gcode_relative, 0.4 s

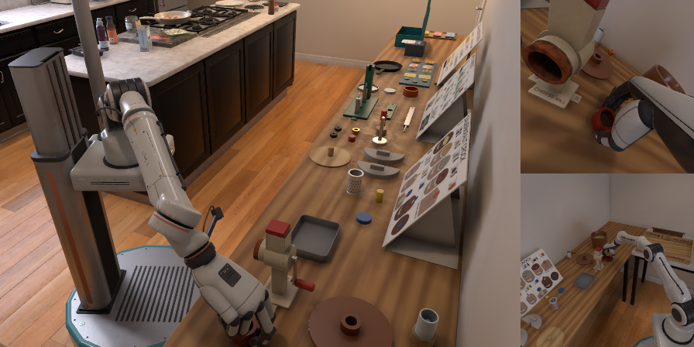R 510 -694 25, 0 0 -100, 87 -49 0, 50, tips 21 30 177, 34 102 178, 8 102 178, -14 61 79, -31 59 72. Base. Camera 564 -1288 789, -2 85 -53, 100 3 0

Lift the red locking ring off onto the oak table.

G91 G1 X0.3 Y0.5 Z2.0 A0.0 B0.0 C0.0 S55.8
M100 (thumb) 0.5 -21.6 4.2
M100 (index) 1.3 12.8 2.1
M100 (middle) 0.0 11.3 3.0
